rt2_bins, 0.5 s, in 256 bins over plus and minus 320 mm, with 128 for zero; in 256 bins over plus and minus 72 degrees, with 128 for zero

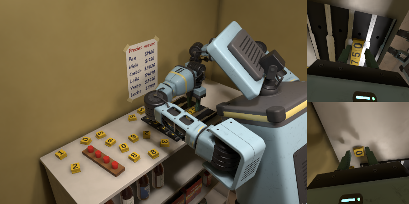R 635 -170 62, 1 1 -100, -98 -20 -1, 44. L 463 -4 51, 0 -1 -100, -100 -7 0, 44. Base. Camera -335 820 766, 70 -50 -52, -59 -81 -1

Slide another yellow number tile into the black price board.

0 128 128 128 128 128 128 154 115 162 132 128 128 52 154 128 128 128
